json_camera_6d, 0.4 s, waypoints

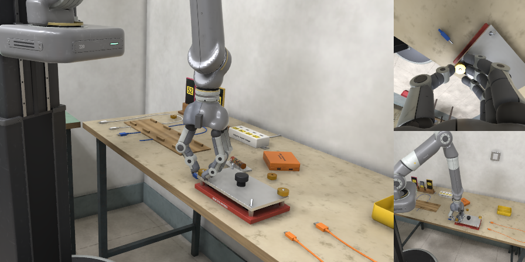R 16 92 1036, -5 95 30, 95 14 -29, 22, tips 0 -21 174, 30 17 176, 0 24 179, -30 17 176. Base. Camera 458, 5 -95 -30
{"arm": {"position": [0.016, 0.092, 1.036], "rotation": [0.320, -0.264, 0.910, 0.946, 0.143, -0.292], "gripper": 0.022, "thumb": [0.000, -0.021, 0.174], "index": [0.030, 0.017, 0.176], "middle": [0.000, 0.024, 0.179], "ring": [-0.030, 0.017, 0.176]}, "base": [0.000, 0.000, 0.000]}

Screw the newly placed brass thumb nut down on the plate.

{"arm": {"position": [0.016, 0.091, 1.037], "rotation": [0.932, -0.060, 0.358, 0.359, 0.295, -0.885], "gripper": 0.008, "thumb": [0.000, -0.015, 0.172], "index": [0.030, 0.018, 0.177], "middle": [0.000, 0.014, 0.176], "ring": [-0.030, 0.018, 0.176]}, "base": [0.000, 0.000, 0.000]}
